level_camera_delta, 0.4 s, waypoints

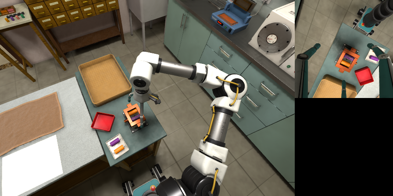R -24 711 339, 0 100 0, -90 0 -44, 175, tips 0 -96 200, 83 48 200, -83 48 200. Camera 892, 0 87 50, 100 0 0

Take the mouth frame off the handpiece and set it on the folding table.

R500502499500481500500
